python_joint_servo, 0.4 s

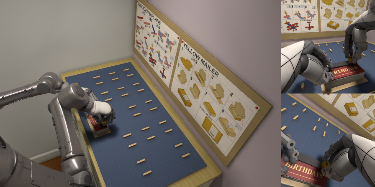R joints 25 13 -66 109 -10 -106 88, 485 -9 74, 0 0 -100, 95 -33 0, 16, tips 16 34 134, 26 66 135, 7 68 136, -11 47 61. L joints -12 12 -21 121 33 -47 14, 470 88 63, 10 -64 -76, -96 15 -25, 8, tips 17 -39 134, 26 -63 135, 7 -62 135, -11 -44 72. Torso joints 898. Base. Camera 223 -576 868, 45 55 -70, 81 -58 7
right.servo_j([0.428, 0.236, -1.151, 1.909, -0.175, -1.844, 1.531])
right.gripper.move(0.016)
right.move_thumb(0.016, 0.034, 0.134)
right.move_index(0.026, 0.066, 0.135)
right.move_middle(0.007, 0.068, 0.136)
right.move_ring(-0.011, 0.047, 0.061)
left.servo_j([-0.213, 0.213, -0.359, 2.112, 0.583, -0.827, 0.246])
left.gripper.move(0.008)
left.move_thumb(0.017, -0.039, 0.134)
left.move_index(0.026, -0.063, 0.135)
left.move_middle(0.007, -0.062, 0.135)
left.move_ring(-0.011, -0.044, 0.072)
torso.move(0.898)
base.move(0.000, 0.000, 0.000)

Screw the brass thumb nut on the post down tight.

right.servo_j([0.433, 0.268, -1.163, 1.935, -0.155, -1.799, 1.485])
right.gripper.move(0.019)
right.move_thumb(0.016, 0.033, 0.134)
right.move_index(0.026, 0.067, 0.135)
right.move_middle(0.006, 0.068, 0.136)
left.servo_j([-0.214, 0.212, -0.361, 2.102, 0.582, -0.821, 0.239])
left.gripper.move(0.018)
left.move_thumb(0.015, -0.028, 0.136)
left.move_middle(0.007, -0.063, 0.135)
